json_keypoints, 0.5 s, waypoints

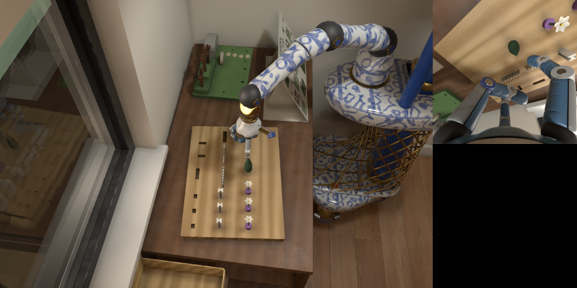R 527 403 149, 1 -1 -100, 84 54 0, 71, tips 0 29 103, 44 26 146, -44 25 147. Base. Camera 482 1279 1299, 11 -60 -79, -99 -13 -4
{"arm": {"points": [525.6, 403.5, 268.8, 488.2, 378.0, 148.7, 564.8, 427.6, 148.9], "thumb": [0.0, 29.0, 102.8], "index": [44.4, 25.6, 146.3], "middle": [-43.8, 25.4, 146.6]}, "base": [0.0, 0.0, 0.000]}

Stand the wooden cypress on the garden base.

{"arm": {"points": [517.8, 433.6, 260.5, 481.3, 407.7, 140.3, 555.7, 459.5, 140.7], "thumb": [0.0, 28.9, 102.8], "index": [44.7, 26.0, 146.3], "middle": [-44.3, 25.4, 146.5]}}
